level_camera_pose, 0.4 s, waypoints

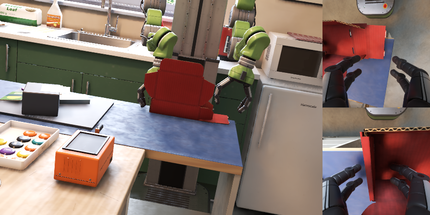R 35 435 1424, -2 99 -17, 99 1 -10, 63, tips 18 -41 142, 18 38 142, -18 41 143, -18 -41 143. L 307 377 1386, -21 97 -7, 97 20 -12, 73, tips 18 44 147, 18 -44 146, -18 -44 147, -18 44 147. Base. Camera 452, 4 29 96, 99 -14 0
R509609606498599483599501490063t500500500i500500500m500500500r500500500 L577594596479597493597520488073t500500500i500500500m500500500r500500500 B500500500

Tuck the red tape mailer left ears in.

R508612606494598482599504490077i500514505m500499499 L573605596478597494597521489073t500501500
